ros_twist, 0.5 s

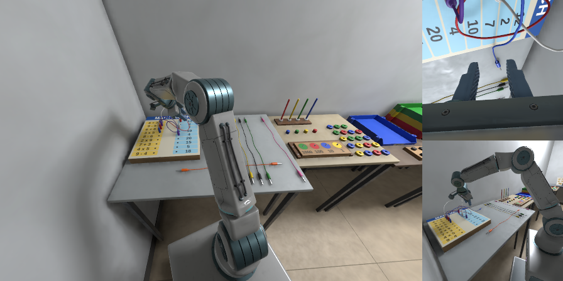R 665 -7 160, 24 -50 -83, 92 -16 36, 36. Base. Head -23 43. Camera 0 117 587, 67 -29 -68, -39 -92 0

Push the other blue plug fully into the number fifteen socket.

twist: {linear: {x: 0.035, y: -0.209, z: -0.051}, angular: {x: -0.58, y: 0.53, z: 0.22}}
gripper: {position: 0.036}
cmd_vel: {linear: {x: 0.000, y: 0.000}, angular: {z: 0.000}}
head: {pan: 0.00, tilt: 0.00}
